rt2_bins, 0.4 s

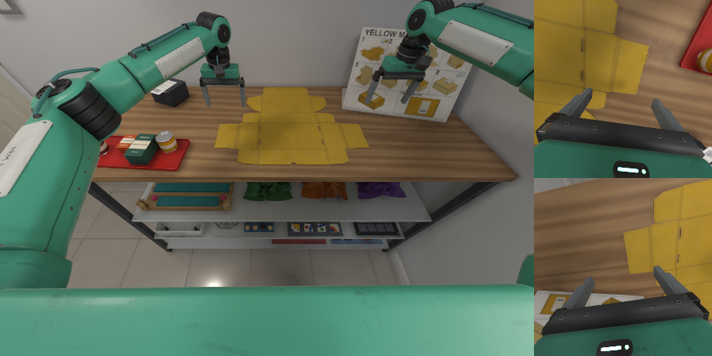R 717 -398 1016, 0 0 -100, 0 100 0, 110. L 756 138 983, 0 1 -100, 0 100 1, 110. Base. Head 0 52. Camera 132 -2 1355, 61 0 -79, -1 -100 0

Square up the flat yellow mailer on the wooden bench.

0 144 142 115 128 128 128 93 137 132 121 128 128 128 93 128 128 128 128 128
